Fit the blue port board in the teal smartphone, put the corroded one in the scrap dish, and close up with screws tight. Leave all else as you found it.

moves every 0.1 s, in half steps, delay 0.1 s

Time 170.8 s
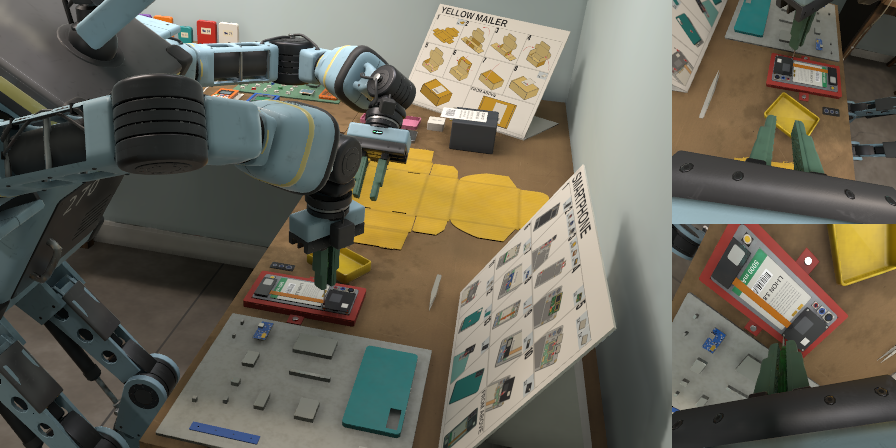C529 R504655477500600499569501572008e458572424 L520643527478570432405500531020e481608623

R499504503500380500500
R498504501501380502500
R498504501501380502500e502522489
R500504500501380502500
R500504500500380500500
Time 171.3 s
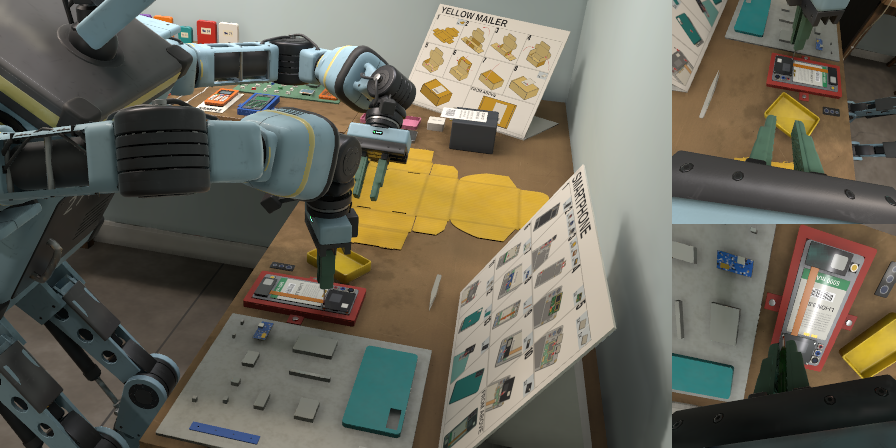C529 R504655478500600500465500594008e459578420 L520643527478570433405500531020e481608623

R500504500500380500500
R498504501500380500500e502516495
R498504501500380500500
R498504501501380502500
R500504500501382502500e502518495
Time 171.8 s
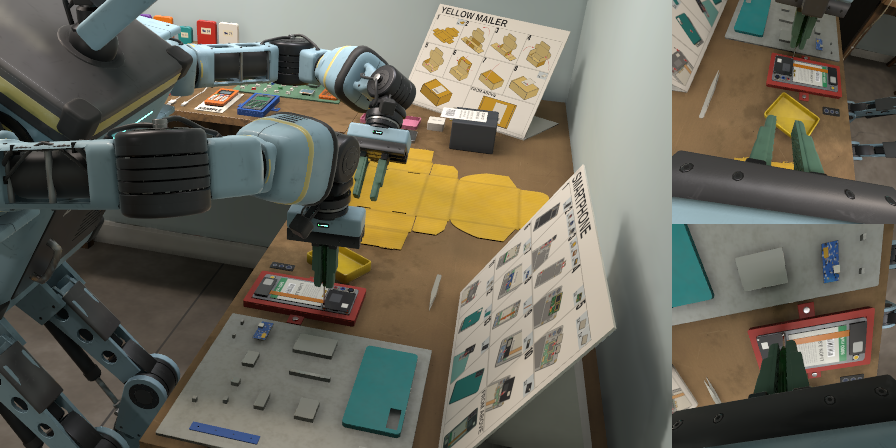C529 R504656478500600499400500509008e459583418 L520643527478570433405500531020e481608623

R500504500500382500500
R500504500500380500500
R500504500500380500500e501512497
R500504500500382500500
R500504500500384500500
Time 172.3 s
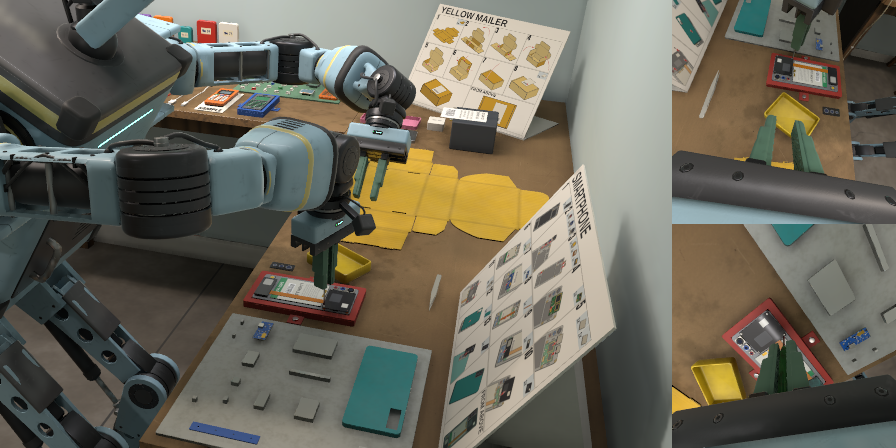C529 R504656477500600500448500415008e459586417 L520643527478570433405500531020e481608623

R500500500500404500500
R500492500500448500500
R500488500500502500500
R500490500500558500500e500484506
R500496500500598500500e501482508
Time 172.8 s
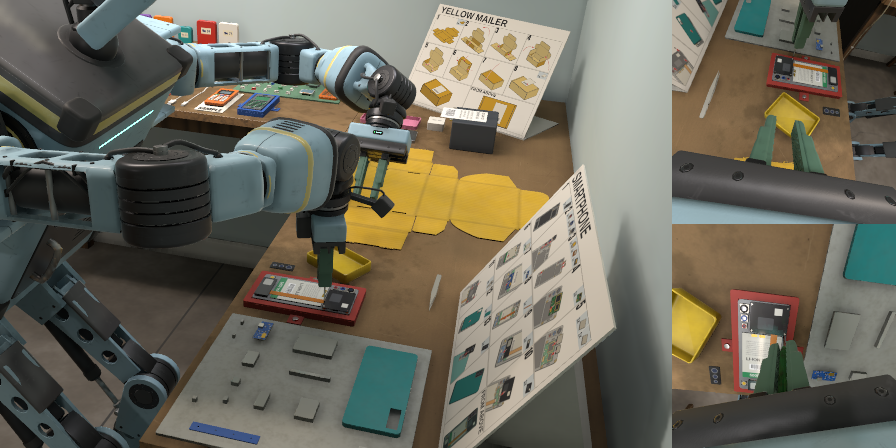C529 R504654477500600500507500400008e459588416 L520643527478570432405500531020e481608623

R501500502500614500500
R501500502500618500500
R500500500500618500500e500486506
R500500500502618499500
R500500500502618499500e497482503
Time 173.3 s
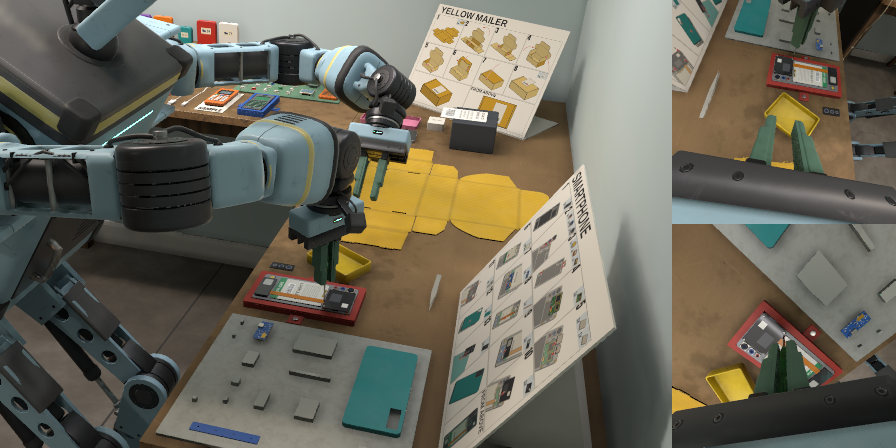C529 R504654478500600499418499443008e459584418 L520642527478570432405500531020e481608623

R499502498500620500500
R500498500500620500500
R500498500500618500500e499482509
R502500499500618500500
R502500499500618500500
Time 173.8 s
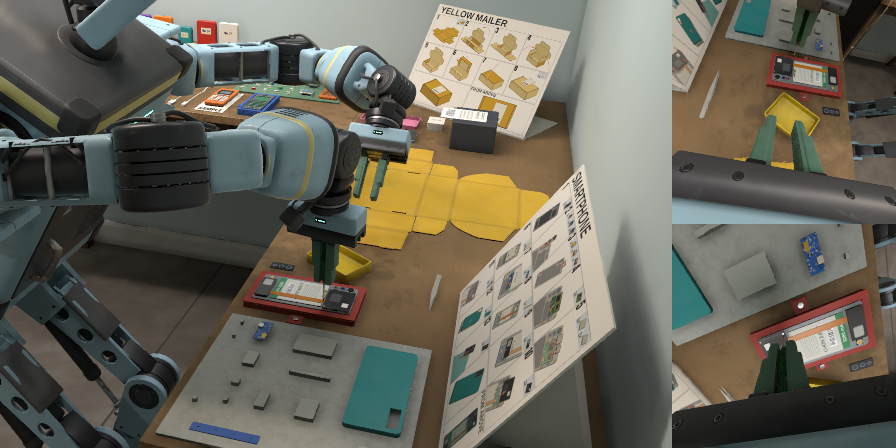C529 R504654478500600500413500549008e459580419 L520643527478570433405500531020e481608623

R502500499500618500500e497478510
R500500500499618498500
R500500500499620498500
R499500498500618500500e495478510
R501500497500618500500
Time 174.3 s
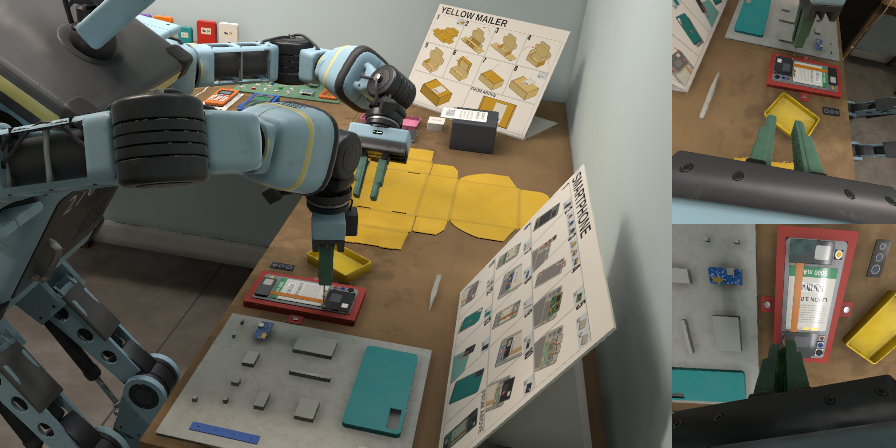C529 R504654478500600500507500600008e458574422 L520643527478570432405500531020e481608623

R499500498500620500500
R500500500502618499500e494470519
R500498500500602500500
R500498500500558500500
R500500500500520500500
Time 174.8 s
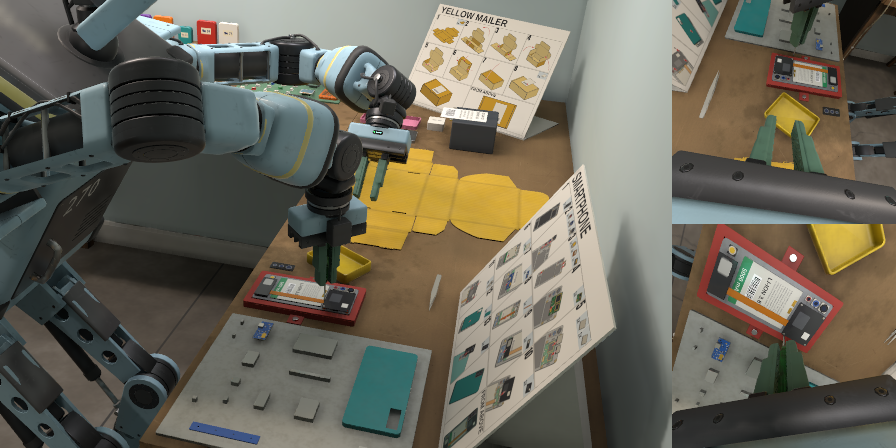C529 R504654477500600500591500541008e457567426 L520643527478570433405500531020e481608623

hold
hold
R500508500
R500516500500490500500
R500514500500450500500
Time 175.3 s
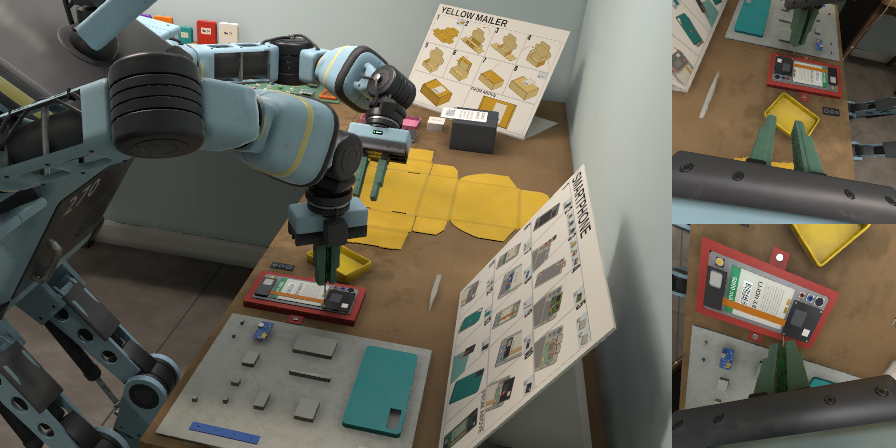C529 R504654477500600500594500533008e457567427 L520643527478570432405500531020e481608623

R500504500500406500500
R500504500500384500500
R500504500500380500500
R499504503500380500500
R499504503500380500500e504524488
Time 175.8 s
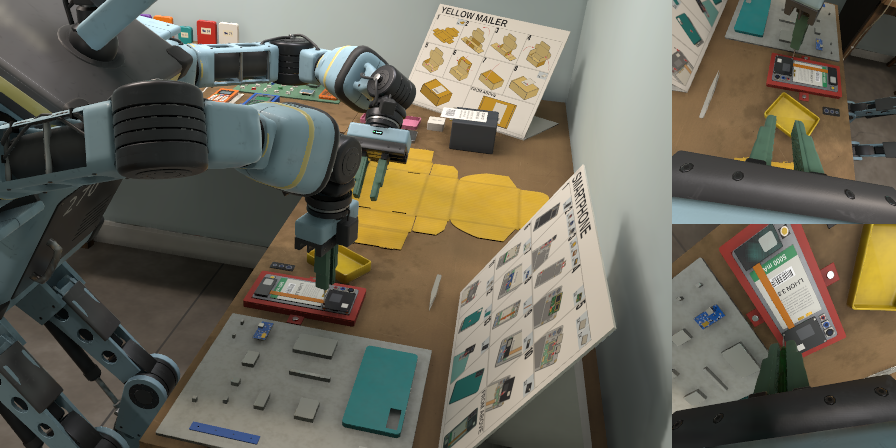C529 R504655477500600500540500591008e458573423 L520643527478570432405500531020e481608623

R498504501501380502500
R500504500501382502500e503520490
R498504501500380500500
R498504501500380500500
R498504501500380500500
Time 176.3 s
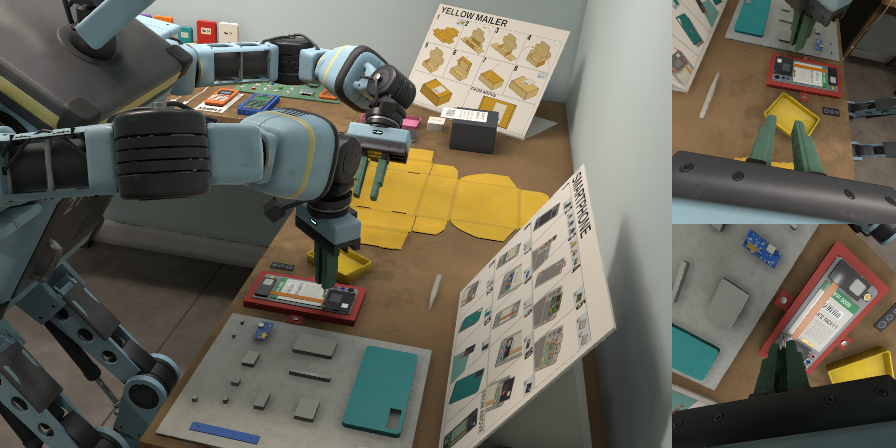C529 R504655478500600500435500576008e459579420 L520642527478570432405500531020e481608623

R500504500501380502500e501520491
R500504500501380502500
R500504500500380500500
R500504500500380500500e500512494
R500504500500382500500
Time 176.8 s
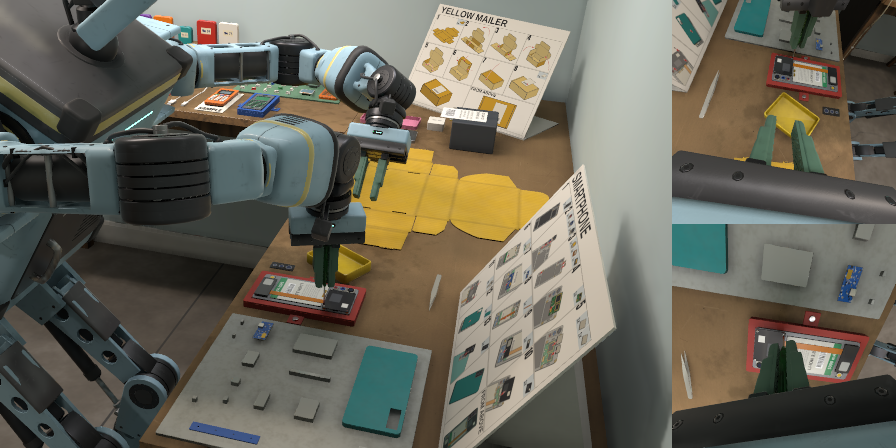C529 R504655477500600500403500475008e459584418 L520643527478570433405500531020e481608623

R500504500500380500500
R499504498498380501500
R500504500498384501500e502512499
R500504500500390500500
R500496500500428500500
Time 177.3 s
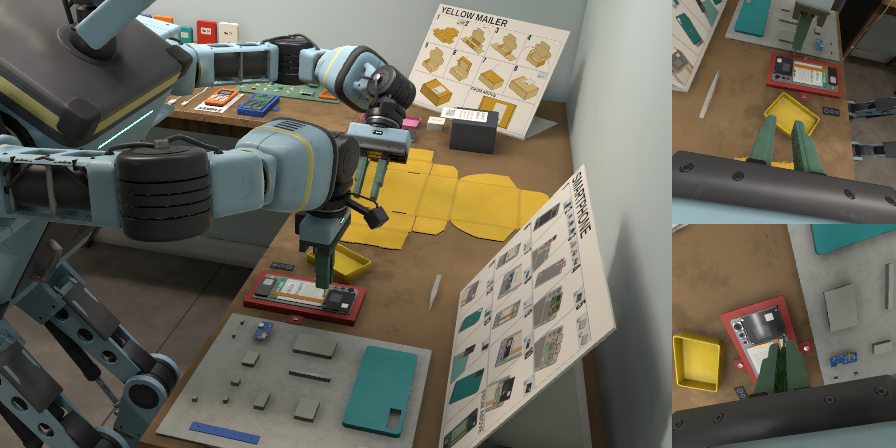C529 R504655477500600499480499402008e460587417 L520643527478570433405500531020e481608623

R500488500500478500500
R500488500500538500500
R500496500500586500500e499486504
R500500500500610500500
R501500502502616499500e500486506
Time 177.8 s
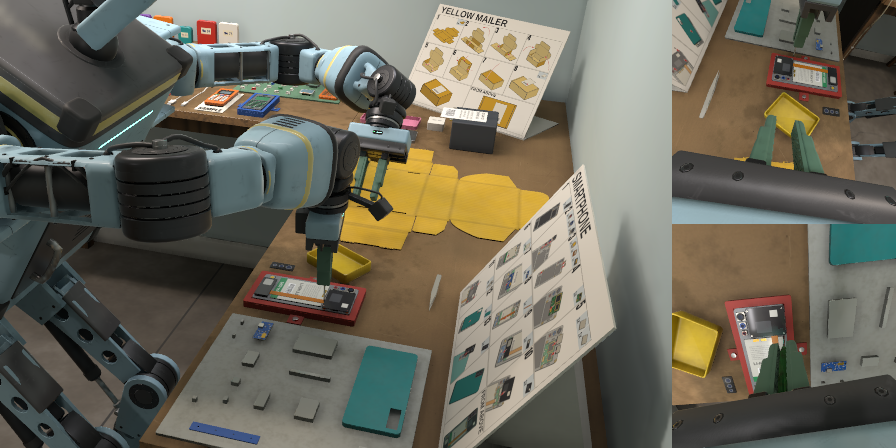C529 R504654477500600499479499402008e459586417 L520642527478570432405500531020e481608623

R500500500502618499500
R500498500500620500500e498480507
R500498500500620500500
R500502500500618500500
R500502500502618499500
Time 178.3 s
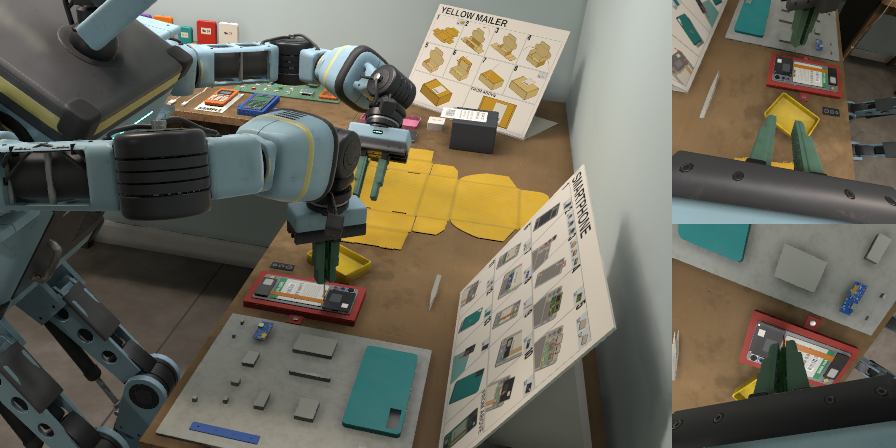C529 R504654478500600499403500476008e459582418 L520642527478570432405500531020e481608623

R500500500502618499500e499480509
R500498500500618500500
R502498499500620500500
R502502499500620500500
R502500499500618500500e496474514
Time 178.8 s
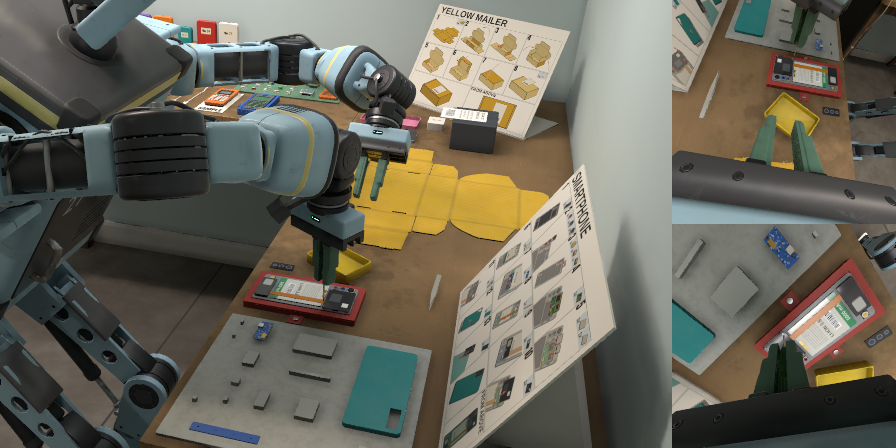C529 R504654478500600500436500577008e459578420 L520643527478570432405500531020e481608623

R499500498500618500500
R499498498499618498500
R499500498499618498500
R500500500500620500500
R500500500500620500500e495476517
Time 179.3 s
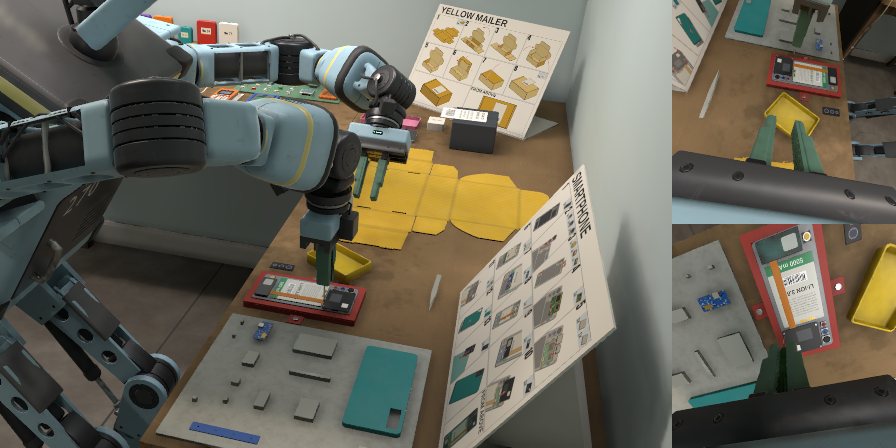C529 R504654477500600500542500591008e457571423 L520643527478570433405500531020e481608623

R500500500500614500500
R499500498500578500500e495478515
R501500497500532500500
hold
R500500500
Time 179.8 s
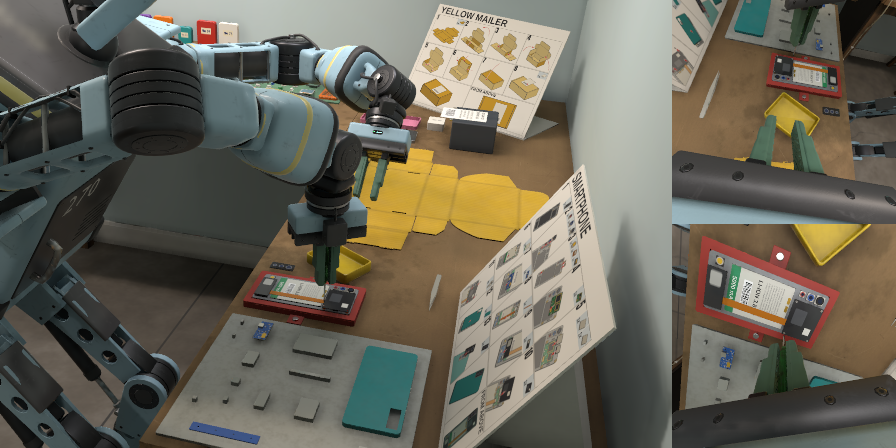C529 R504654477500600500595500533008e457566427 L520642527478570432405500531020e481608623

hold
R501486502502496499500e498504488
R501468502502490499500e495504480
R500472500506466498500e494510472
R503484503509436497500
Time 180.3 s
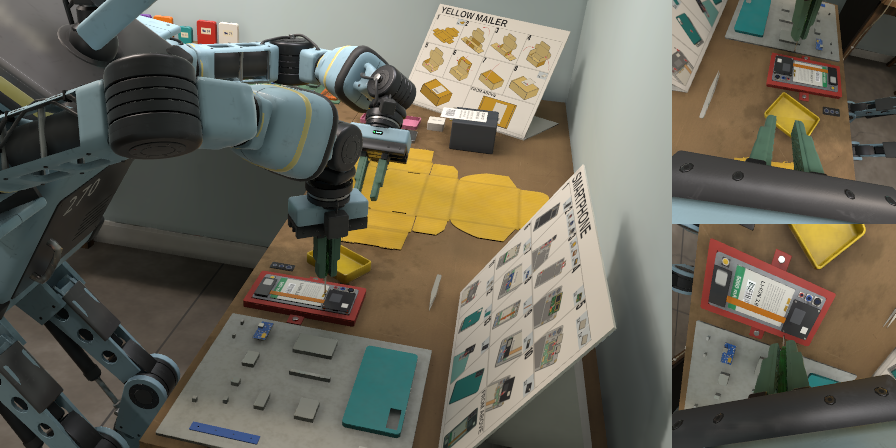C529 R504650477500600501592499539008e456567425 L520643527478570432405500531020e481608623

R504494505512420492500
R504496505513414489500
R504498505512414487500
R504498505512414485500
R505498507510414481500
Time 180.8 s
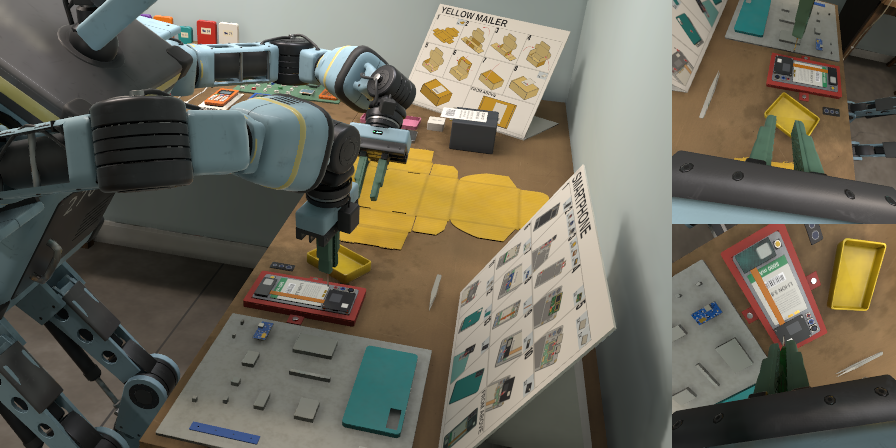C529 R505648479504599514539486591008e455573415 L520643527478570432405500531020e481608623

R505496507510414480500
R504496505509414478500e494522477
R504496505508416476500
R502496506507416472500
R504496505506418470500
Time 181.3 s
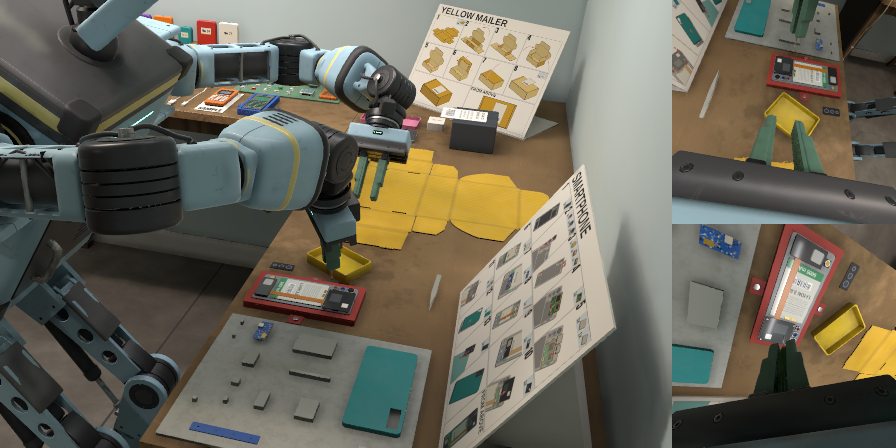C529 R506647480508596527458478588008e453581408 L520643527478570432405500531020e481608623

R504496505508418468500
R504496505507418466500
R504496505504420464500e493524481
R504496505504420463500
R504496505504422458500
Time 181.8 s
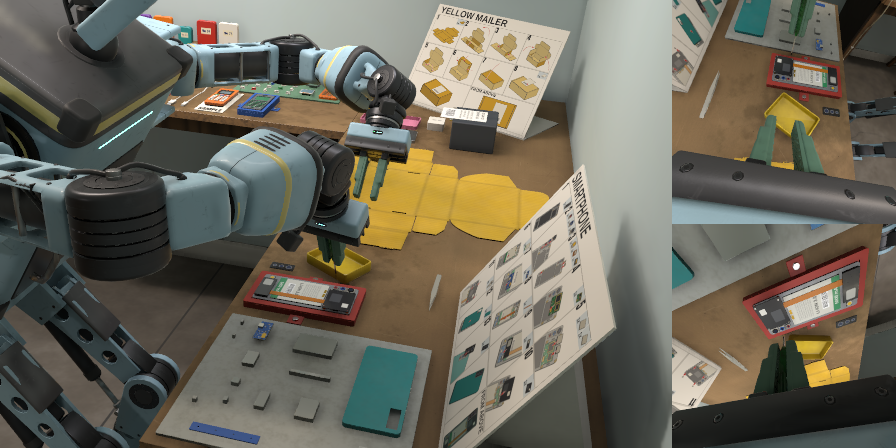C529 R507646481512591540405499531008e451589402 L520642527478570432405500531020e481608623

R504496505504424456500
R504496505503424454500 L497500484
R504496505502424453500e491526486 L492498465
R503496503502426451500 L485496433
R503494503501428449500 L476494402501500502500
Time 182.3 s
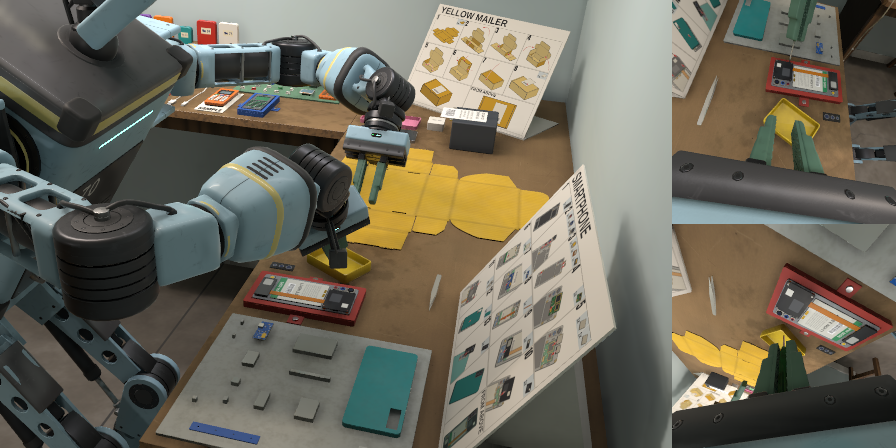C529 R508645483516583553416540462008e449597397 L519642522478571433405500531020e483608621

R503496503501432449500 L473496387
R503496503499436449500 L473498389
R503496503498452458500 L479506410500500500500e529494437
R501498504501468472500 L484516436
R501498502501484485500 L488524455
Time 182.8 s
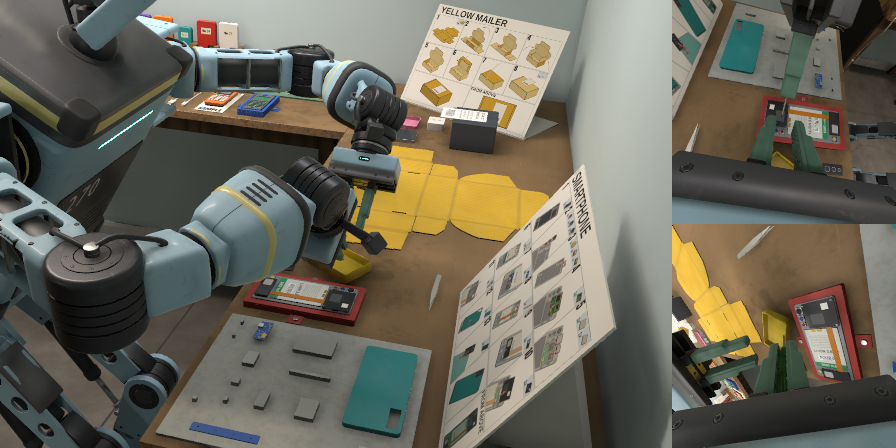C529 R509644483519576562471564429008e446605395 L512643495477571433405499531020e492607604

L489530468
L492524477
L494518483
L497510491
L499504498500500500480
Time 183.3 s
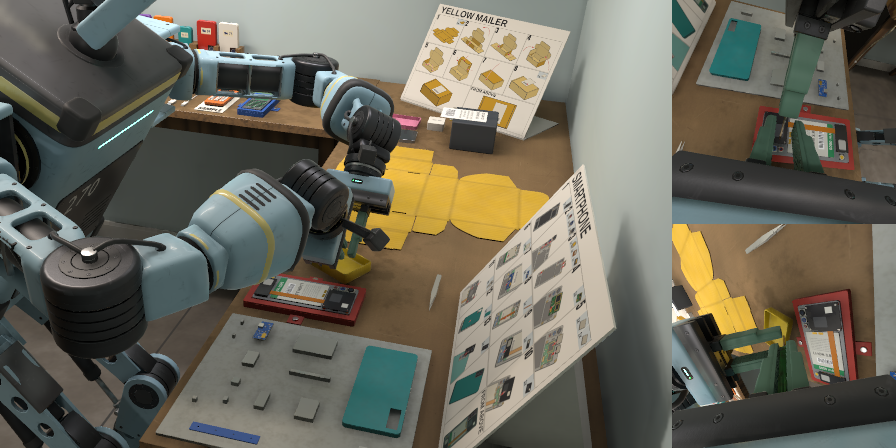C529 R509644483519575563477566428008e446606394 L509649487478571433405499531020e494610597

hold
L500500500
hold
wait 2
R500500500500500500528 L500500500
hold
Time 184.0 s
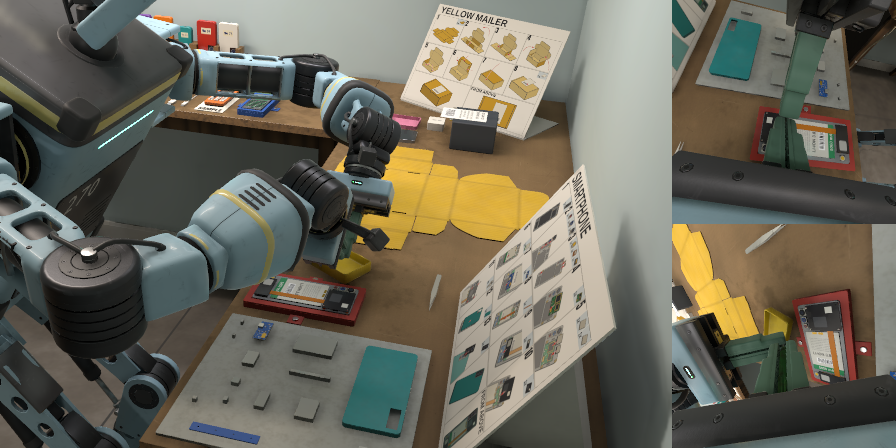C529 R509644483519575563477566428008e446606394 L510649487478571433405499531001e494610597

hold
hold
hold
hold
R499498498
R498492494
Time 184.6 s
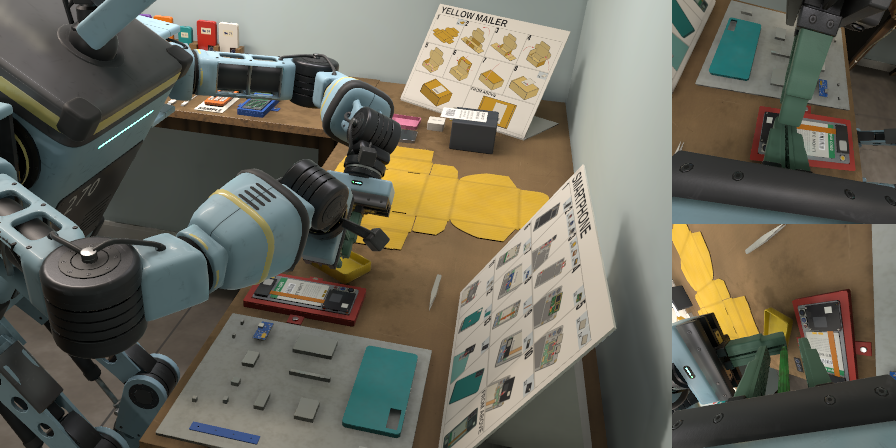C529 R509644483519575563477566428036e446606394 L510649487478571433405499531001e494610597

R495480485
R492466471
R489454462e479474478
R487450458e474472475
R487450458501500502500
